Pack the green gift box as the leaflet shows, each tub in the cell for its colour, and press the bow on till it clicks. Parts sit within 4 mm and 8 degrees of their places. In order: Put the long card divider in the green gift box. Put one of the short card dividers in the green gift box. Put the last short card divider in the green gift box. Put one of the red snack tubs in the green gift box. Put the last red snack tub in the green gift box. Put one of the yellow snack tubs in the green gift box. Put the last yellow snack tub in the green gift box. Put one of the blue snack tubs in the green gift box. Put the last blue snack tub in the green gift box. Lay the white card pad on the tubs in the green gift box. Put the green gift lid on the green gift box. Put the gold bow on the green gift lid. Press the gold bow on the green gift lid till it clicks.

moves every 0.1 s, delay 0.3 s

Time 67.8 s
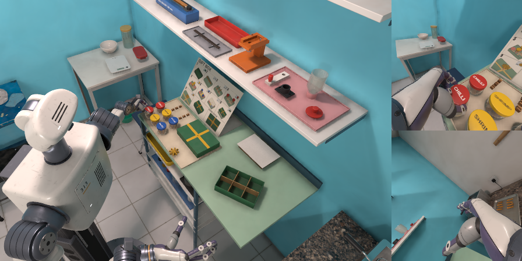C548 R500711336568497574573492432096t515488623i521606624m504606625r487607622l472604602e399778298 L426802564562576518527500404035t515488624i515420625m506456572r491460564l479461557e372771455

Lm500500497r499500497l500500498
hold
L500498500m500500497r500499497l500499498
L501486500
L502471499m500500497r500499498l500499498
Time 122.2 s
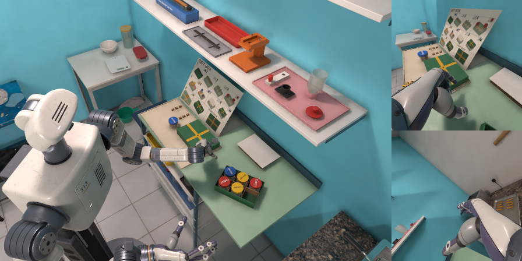C548 R500711336568497574573492432096t515488623i521606624m504606625r487607622l472604602e399778298 L518793480556581519533499406044t515494625i515413625m506457574r490459566l479461559e423778461

L465502539500497501500e465490519
L466501539500497501500e466489515
L465501540500497501500e466488512
L466501539500497501500e468488510
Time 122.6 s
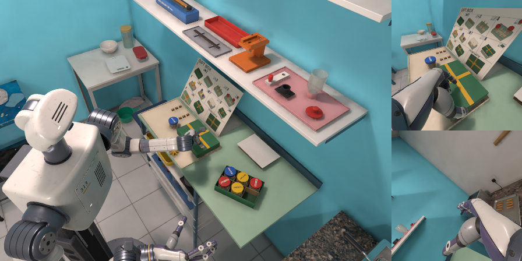C548 R500711336568497574573492432096t515488623i521606624m504606625r487607622l472604602e399778298 L504794497554582521537499407044t515494625i515412625m506457574r490459566l479461559e408776469

L465502540500497502500e469488509
L465501539e470487507
L466501539500497501500e471486506
L466501539500497501500e474486505
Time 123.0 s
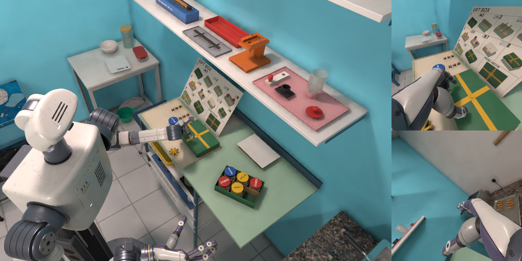C548 R500711336568497574573492432096t515488623i521606624m504606625r487607622l472604602e399778298 L489795514552582523541499409044t515494625i515412625m506457574r490459566l479461559e394771475

L467502537500497501500e477487504
L469502534500497501500e480488503
L476501527e486491502
L484500518e491494502
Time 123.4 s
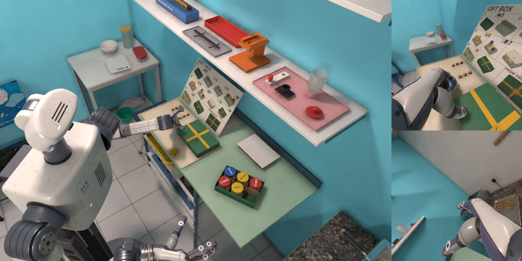C548 R500711336568497574573492432096t515488623i521606624m504606625r487607622l472604602e399778298 L474795531550583524544500410044t515494625i515412625m506457574r490459566l479461559e382765478

L492500509500499500500e495497501
L498500503
hold
hold
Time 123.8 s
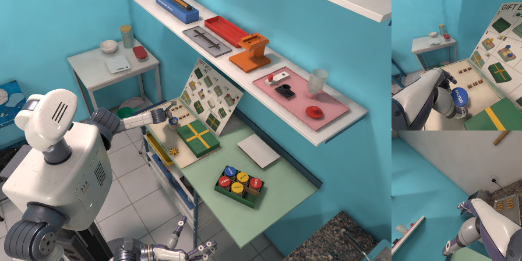C548 R500711336568497574573492432096t515488623i521606624m504606625r487607622l472604602e399778298 L465796542549584525546500411044t515494625i515412625m506457574r490459566l479461559e375761479

L501507500
L501514500
L500516500
L500514500
L500508500
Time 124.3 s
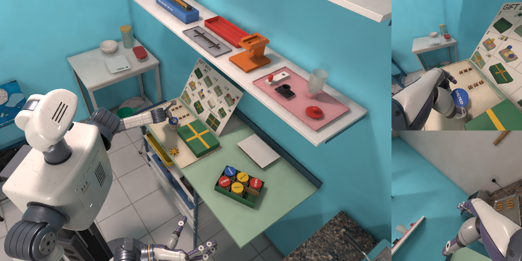C548 R500711336568497574573492432096t515488623i521606624m504606625r487607622l472604602e399778298 L465797542549584525546500411044t515494625i515412625m506457574r490459566l479461559e375761479

hold
hold
Lt500497500i500505500
hold
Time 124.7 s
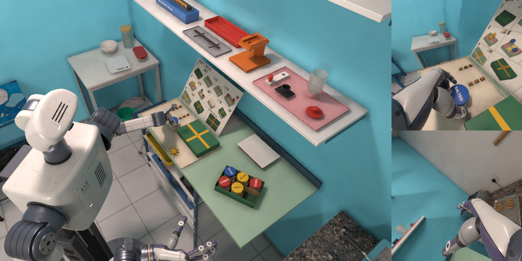C548 R500711336568497574573492432096t515488623i521606624m504606625r487607622l472604602e399778298 L465802542548584525546500411044t515494625i515412625m506457574r490459566l479461559e376762477

Li500505500
Lt500497500i500505500
Li500505500
Lt500497500i501500500
Lt500499500i500502500
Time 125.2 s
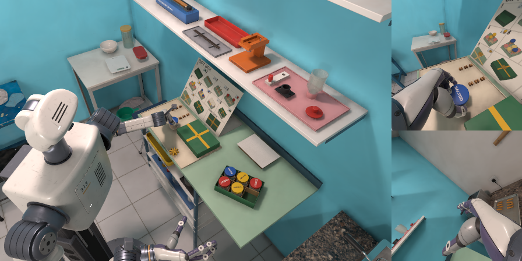C548 R500711336568497574573492432096t515488623i521606624m504606625r487607622l472604602e399778298 L465802542549584525546500411039t515491625i515417625m506457574r490459566l479461559e376762477

Lt501494499i501507499m500500498r500500498l500500499
Lt501490499i501513498m500500497r500500497l500500497
Lt501488499i501513498m500500497r500500497
Lt501486499i501514499m500500497r500500497l501500497
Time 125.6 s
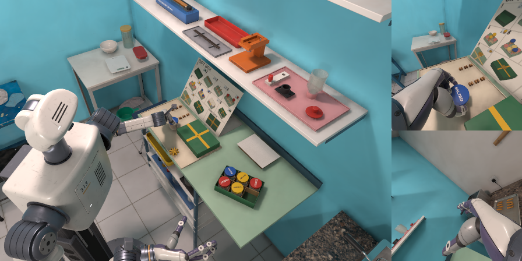C548 R500711336568497574573492432096t515488623i521606624m504606625r487607622l472604602e399778298 L465802542549584525546500411037t515489625i515419625m506457574r490459566l479461559e376762477

Lm500500497r500500497
Lm500500497r500500497l501499498
Li501513498m500500497r500500497l500500498
hold
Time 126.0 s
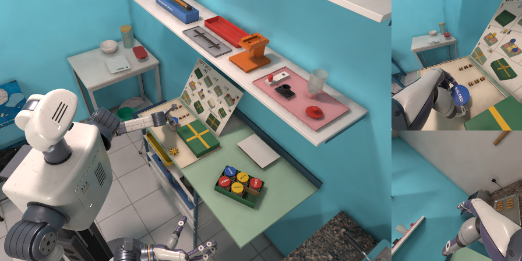C548 R500711336568497574573492432096t515488623i521606624m504606625r487607622l472604602e399778298 L465802542549584525546500411035t515489624i515422625m506456571r490459563l479461556e376762477

L500498500m500500497r500499497l500500498
L500486499e498494506
L502471498500501500500m500500497e497491510
L508461490500504500500m500499498r499499498l500499499e499491512
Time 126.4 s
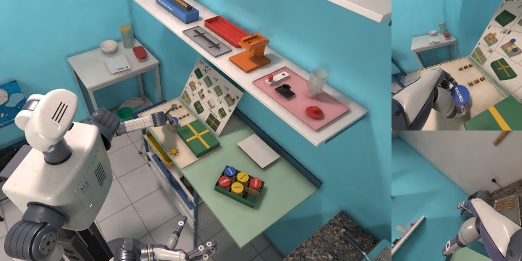C548 R500711336568497574573492432096t515488623i521606624m504606625r487607622l472604602e399778298 L465802542549584525546500411035t515489624i515422625m506456567r490459559l479461553e376762477

L517459480500508500500e502492513
L526468469500513501500e505493512
L532481462500516500500r500499499l500499499e508496510
L535491459500517500500e511499509
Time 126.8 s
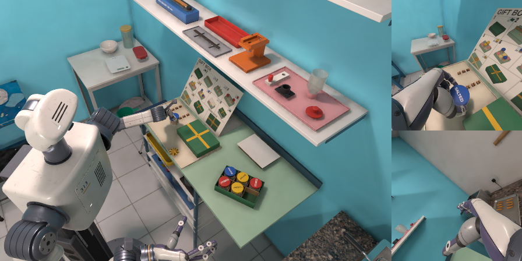C548 R500711336568497574573492432096t515488623i521606624m504606625r487607622l472604602e399778298 L467789539550584523543500410036t515489624i515422625m506456563r490458556l479460552e375760480

L537497458500518500500e514500509
L537500459500518500500e516501509
L537500458500518499500e519501509
L536500458500518500500e521501510
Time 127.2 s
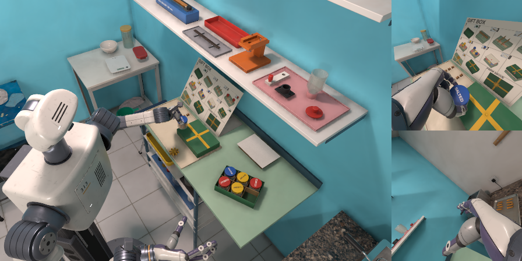C548 R500711336568497574573492432096t515488623i521606624m504606625r487607622l472604602e399778298 L481782522553584512521501402036t515489624i515422625m506455563r490457556l478458551e378758485

L536499458499518500500e524501510
L536499458499518500500e527501510
L536500458500518500500t500485498e529500509
L537500458500518500500e532500508
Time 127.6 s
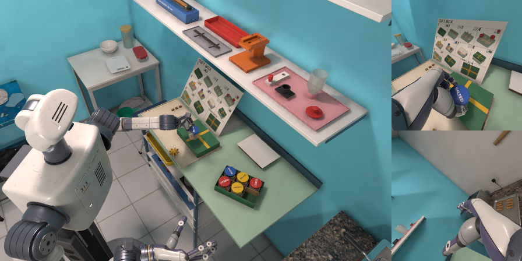C548 R500711336568497574573492432096t515488623i521606624m504606625r487607622l472604602e399778298 L497782504554584498494501400036t515489624i515422625m506455563r490457555l478458550e386758489

L537499458499517500500e534500507
L537499458499517500500e535500505
L537500458500518499500e536500503
L537500458500518499500e537500500
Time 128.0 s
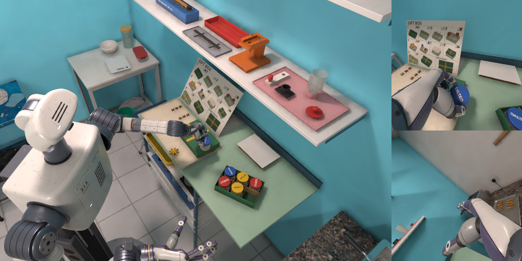C548 R500711336568497574573492432096t515488623i521606624m504606625r487607622l472604602e399778299 L512782485552584484469501405035t515489624i515422625m506455563r490457555l478458550e399759493

L537499457499518500500
L537499458499518500500
L538499457500518500500
L538499457500518500500
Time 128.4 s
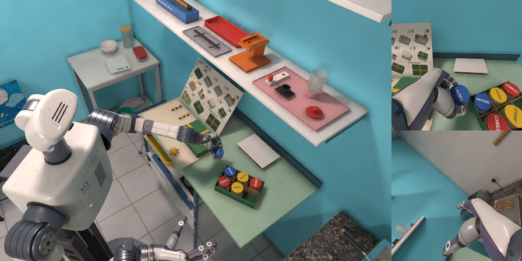C548 R500711336568497574573492432096t515488623i521606624m504606625r487607622l472604602e399779299 L528782466546584471446501416035t515489624i515422625m506455563r490457555l478458550e415759494

L538499457499518499500
L537500457499518499500
L537501457500518500500
L537502459500517500500
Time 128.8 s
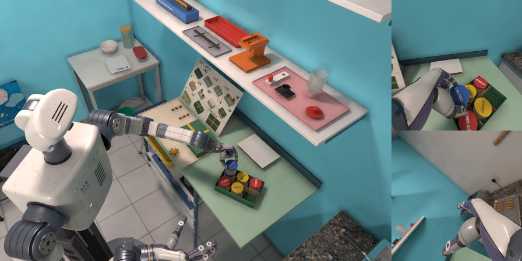C548 R500711336568497574573492432096t515488623i521606624m504606625r487607622l472604602e399778299 L544782447536584460425500434035t515489624i515422625m506455563r490457555l478458550e433759489

L534505462499515500500
L525509471499511499500e524496483
L515511482500507499500e514498489
L506508492
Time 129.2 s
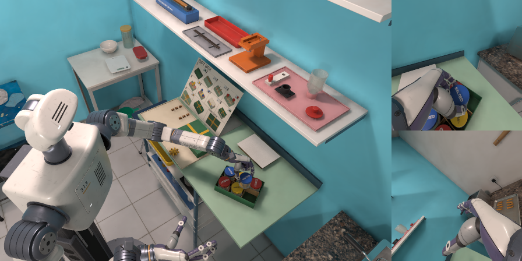C548 R500711336568497574573492432096t515488623i521606624m504606625r487607622l472604602e399778299 L559783429525584452411500455035t515489624i515422625m506455563r490457555l478458550e450759480

L501503497499501500500
hold
L500500501
L500502501
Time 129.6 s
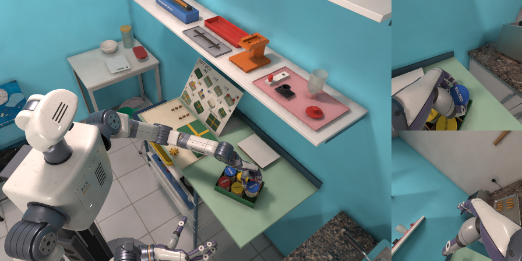C548 R500711336568497574573492432096t515488623i521606624m504606625r487607622l472604602e399778298 L564786422520584450407500463035t515489624i515422625m506455563r490457555l478458550e457758474

L501510500
L501519500501500501500
L500525500
L500525500
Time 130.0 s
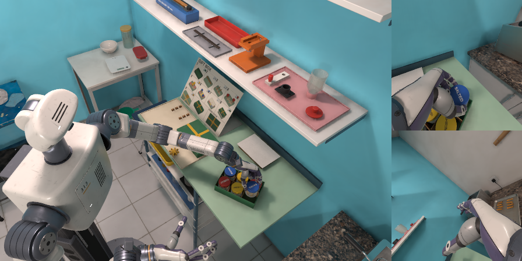C548 R500711336568497574573492432096t515488623i521606624m504606625r487607622l472604602e399778298 L564787422520584449407500463035t515489624i515422625m506455563r490457555l478458550e457758474

L500523500
L500517500
L500514500
L500511500t500490500i501510499
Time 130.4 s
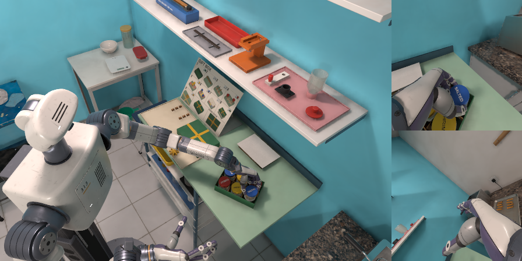C548 R500711336568497574573492432096t515488623i521606624m504606625r487607622l472604602e399778298 L564797422519584450407500463035t515489624i515422625m506455563r490457555l478458550e456760472

Lt500497500i500504500
L500502500t500501500i500499500
Lt500503500i500497500
Lt500504500i500495500
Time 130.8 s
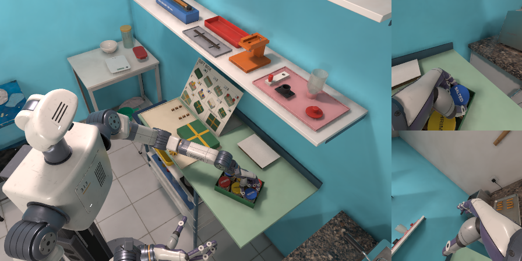C548 R500711336568497574573492432096t515488623i521606624m504606625r487607622l472604602e399778298 L564803422519584450407500463036t515489624i515422625m506455563r490457555l478458550e455762470

Lt500505500i500493500m500501505r500502504l500501504
Lt500501500m500500506r500501503l500501503
Li500498500m500500506r500502506l501502505
Lm500500506r500501504l501501502
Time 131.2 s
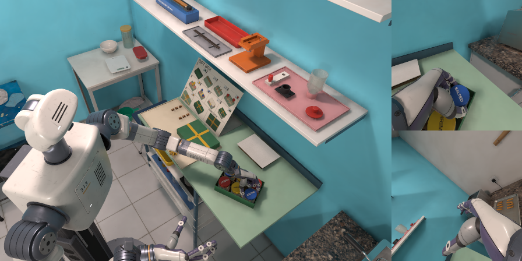C548 R500711336568497574573492432096t515488623i521606624m504606625r487607622l472604602e399778298 L564803422520584450407500463042t515493624i515417626m506456563r490457556l478458551e455762470

Ll500500502
Lt500499500m500500503r500500502l500500502
Lr500500502
Lm500500501r500500502
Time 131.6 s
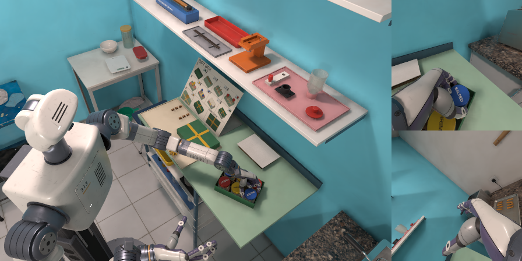C548 R500711336568497574573492432096t515488623i521606624m504606625r487607622l472604602e399778298 L564803422520584450407500463044t515493624i515414626m506456572r490460562l478460556e455762470

L500498500r500500502l501500502
L500491500r500500502
L500483500
L500480500
L500484500
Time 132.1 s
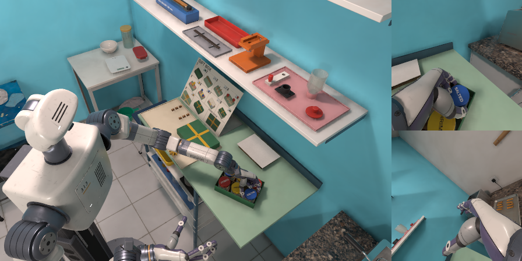C548 R500711336568497574573492432096t515488623i521606624m504606625r487607622l472604602e399778298 L564802422520584450407500463043t515493624i515414626m506456574r490460565l479461558e455762470

L500491500
hold
hold
hold
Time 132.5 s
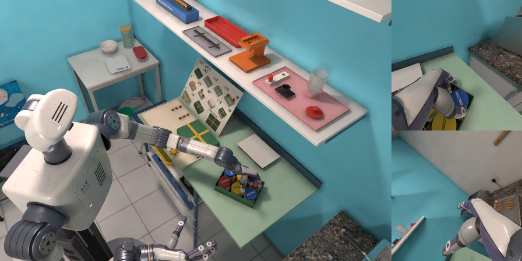C548 R500711336568497574573492432096t515488623i521606624m504606625r487607622l472604602e399778298 L564795422520584450407500463043t515493624i515414626m506456574r490460566l479461559e456760472

Li501499500m500500501
Lt500505501i502494501m499499512
Lt500511501i505488501m499491532
Lt500516499i506487500m499462546
Lt501513498i505488498m501441535
Li504493498m501456515
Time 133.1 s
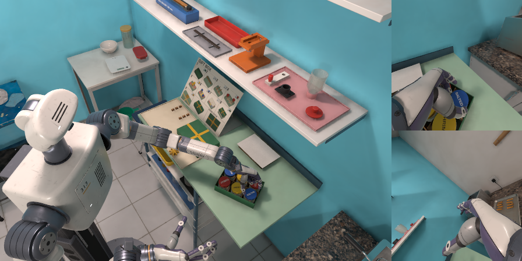C548 R500711336568497574573492432096t515488623i521606624m504606625r487607622l472604602e399778298 L564795422520584450407500463046t515494625i516411626m506457578r490460566l479461559e456760472

Lm501474501
hold
Lt500501500
L500496502502502500500t500489501i500512501m500512500
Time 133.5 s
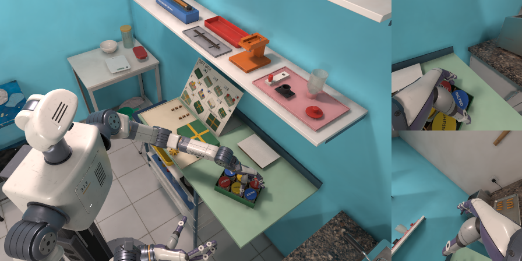C548 R500711336568497574573492432096t515488623i521606624m504606625r487607622l472604602e399778298 L564795422520584450407500463096t515511624i522395625m506404626r490460566l479461559e456760472

L500489504505505500500m500512500
L501486508509508500500t500487501i500512500m500512500
L502490510512511501500i500511500m500512500
L501496511514513501500i500512500m500512500
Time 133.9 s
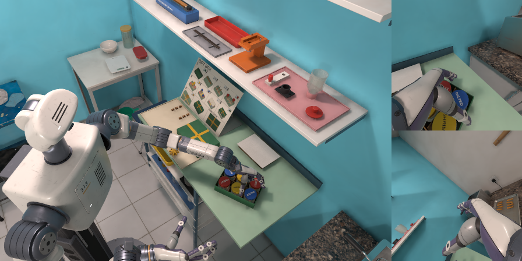C548 R500711336568497574573492432096t515488623i521606624m504606625r487607622l472604602e399778298 L564794422519585451407500464096t515510623i523398625m506398625r490460566l479461559e456760472

L502498512515513501500t499497498i500512500m500512500
L501499511515513501500t500491499i500512500m500512500
L501499511514513501500t500489500i500512500m500512500
L501500511514513501500t500488500i500512500m500512500
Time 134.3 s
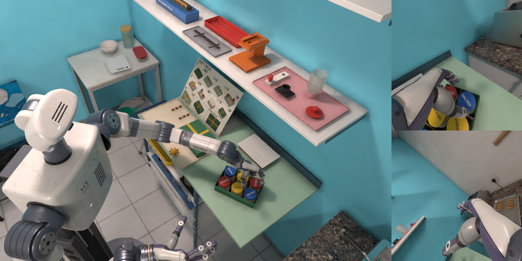C548 R500711336568497574573492432096t515488623i521606624m504606625r487607622l472604602e399778298 L565790427512592463402504479066t515496625i523415625m506416625r490460566l479461559e460754476

L501499511514513500500t500489500i500511500m500511500
L501500511514514500500t500489500i500506500m500505500
L501500512514514501500t500489500i500503500m500503500
L501500511514514501500t500498500i500502500
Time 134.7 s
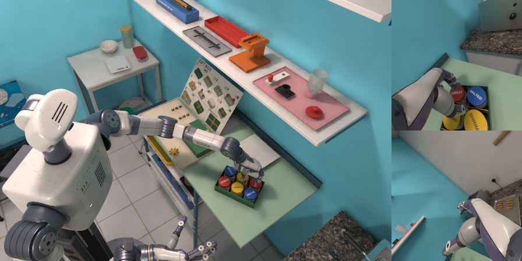C548 R500711336568497574573492432096t515488623i521606624m504606625r487607622l472604602e399778298 L565790432505598482400505499040t515485624i523431626m506431626r490460566l479461559e464749478

L501500511514514501500t500497499i500504499m500504499r500500499
L500500512513514502500t500495500i501500500m500501500r500500501
L500500511513514502500t500494499i500502499m500502499r500500499
L501501511513514502500t501489497i499504498m500504498r500500497l500500498
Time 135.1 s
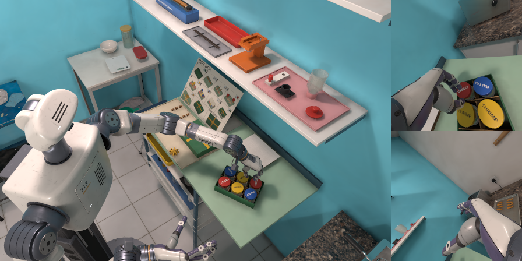C548 R500711336568497574573492432096t515488623i521606624m504606625r487607622l472604602e399778298 L565790438503600502402503521021t515473624i523438626m506437626r490460566l479461559e466744480

L501501511513515502500t500499500i500499500m500499500r500500501l500500501
L500500512512515503500m500497501r500500501
L500500512512515503500
L500501512512514502500
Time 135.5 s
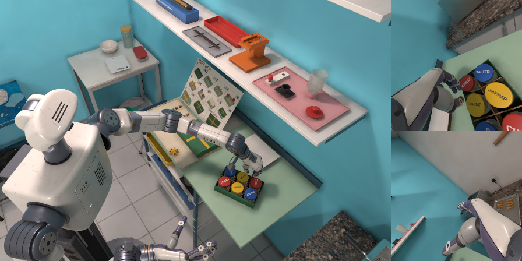C548 R500711336568497574573492432096t515488623i521606624m504606625r487607622l472604602e399778298 L565791444503598521409494540011t516467623i523441624m506441624r490460565l479461559e469741480

L500501512512515502500
L499501512512515503500i500499500
L500501512512515503500
L500501512511515503500
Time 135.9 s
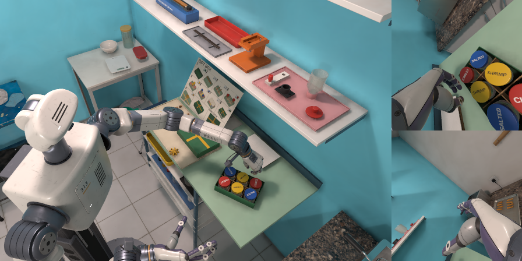C548 R500711336568497574573492432096t515488623i521606624m504606625r487607622l472604602e399778298 L566790449506592538420482557015t515468624i524438625m506438625r490460566l479461560e471737481

L499501512511516503500
L499500513511516504500
L500501513510515504500
L500501512510516504500
